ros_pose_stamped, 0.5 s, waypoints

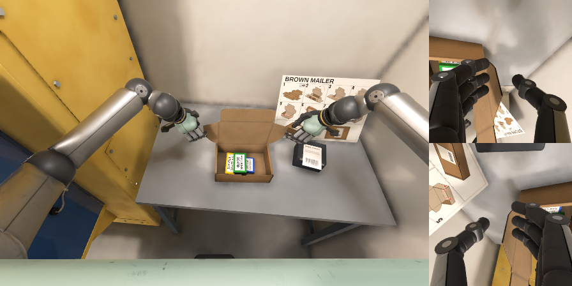R 625 -325 1030, 36 32 -88, -91 33 -25, 32, tips 0 -26 145, 23 24 146, 0 24 146, -23 24 146. L 632 65 1033, 33 -36 -87, 93 25 26, 32, tips 0 26 145, 23 -24 146, 0 -24 146, -23 -25 147. Base. Head 0 54. Camera 129 -1 1643, 58 0 -82, 0 -100 0
right_pose: {position: {x: 0.6246, y: -0.3252, z: 1.0300}, orientation: {x: -0.579, y: 0.777, z: 0.020, w: 0.246}}
right_gripper: {position: 0.0322}
right_thumb: {thumb_x: 0.0000, thumb_y: -0.0256, thumb_z: 0.1450}
right_index: {index_x: 0.0230, index_y: 0.0242, index_z: 0.1462}
right_middle: {middle_x: 0.0000, middle_y: 0.0243, middle_z: 0.1464}
right_ring: {ring_x: -0.0230, ring_y: 0.0242, ring_z: 0.1463}
left_pose: {position: {x: 0.6323, y: 0.0646, z: 1.0331}, orientation: {x: 0.613, y: 0.749, z: -0.034, w: 0.251}}
left_gripper: {position: 0.0325}
left_thumb: {thumb_x: 0.0000, thumb_y: 0.0264, thumb_z: 0.1451}
left_index: {index_x: 0.0230, index_y: -0.0244, index_z: 0.1463}
left_middle: {middle_x: 0.0000, middle_y: -0.0238, middle_z: 0.1463}
left_ring: {ring_x: -0.0230, ring_y: -0.0246, ring_z: 0.1467}
base: {forward: 0.0000, left: 0.0000, turn_left: 0.000}
head: {pan: -0.002, tilt: 0.949}

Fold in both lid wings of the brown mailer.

right_pose: {position: {x: 0.6279, y: -0.2745, z: 1.0292}, orientation: {x: -0.579, y: 0.777, z: 0.017, w: 0.246}}
right_gripper: {position: 0.0168}
right_thumb: {thumb_x: 0.0000, thumb_y: -0.0168, thumb_z: 0.1450}
right_index: {index_x: 0.0230, index_y: 0.0172, index_z: 0.1462}
right_middle: {middle_x: 0.0000, middle_y: 0.0157, middle_z: 0.1464}
right_ring: {ring_x: -0.0230, ring_y: 0.0171, ring_z: 0.1463}
left_pose: {position: {x: 0.6334, y: 0.0228, z: 1.0296}, orientation: {x: 0.613, y: 0.749, z: -0.034, w: 0.251}}
left_gripper: {position: 0.0180}
left_thumb: {thumb_x: 0.0000, thumb_y: 0.0177, thumb_z: 0.1451}
left_index: {index_x: 0.0230, index_y: -0.0173, index_z: 0.1463}
left_middle: {middle_x: 0.0000, middle_y: -0.0167, middle_z: 0.1463}
left_ring: {ring_x: -0.0230, ring_y: -0.0156, ring_z: 0.1467}
base: {forward: 0.0002, left: -0.0001, turn_left: 0.001}
head: {pan: -0.004, tilt: 0.950}
